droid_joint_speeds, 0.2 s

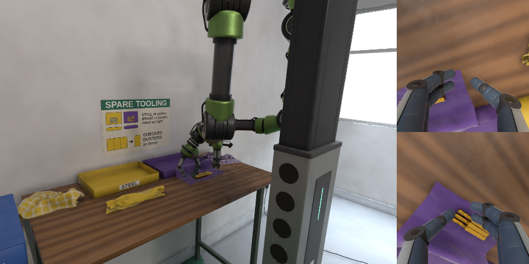R joints -21 -7 92 -32 -72 -107, 419 -132 903, -8 9 -99, -70 70 12, 27, tips 0 -22 145, 12 22 146, -12 22 146. L joints -36 -1 84 -39 -91 -77, 408 71 900, 0 0 -100, 42 91 0, 27, tips 0 22 146, 12 -21 147, -12 -22 147. Torso joints 839. Base. Camera -430 777 1344, 73 -66 -21, -66 -75 4

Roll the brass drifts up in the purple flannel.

[0.12, 0.02, -0.03, 0.06, -0.14, 0.18, 0.79, 0.000, 0.000, 0.000, 0.000, 0.000, 0.000, 0.000, 0.000, 0.000, -0.02, 0.07, -0.09, 0.04, -0.14, 0.20, 0.79, 0.000, 0.000, 0.000, 0.000, 0.000, 0.000, 0.000, 0.000, 0.000, 0.000, 0.000, 0.000, 0.00]
